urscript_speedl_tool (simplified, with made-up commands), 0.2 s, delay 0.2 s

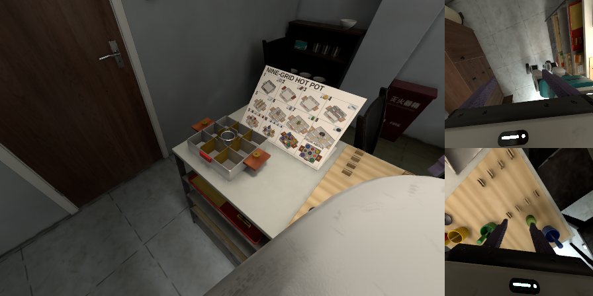R 647 408 318, -1 100 0, 100 1 -3, 62. L -396 75 -73, 0 100 0, 82 0 57, 128. Base. Head -34 45. Camera 572, 0 70 71, 100 0 0

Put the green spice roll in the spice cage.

right: speedl(in_tool([-0.019, 0.067, 0.016, 0.00, 0.00, 0.00]), a=5)
right: rq_move(132)
left: speedl(in_tool([0.000, 0.000, 0.000, 0.00, 0.00, 0.00]), a=5)
left: rq_move(0)
set_base([0.000, 0.000, 0.00])
set_head([0.00, 0.00])
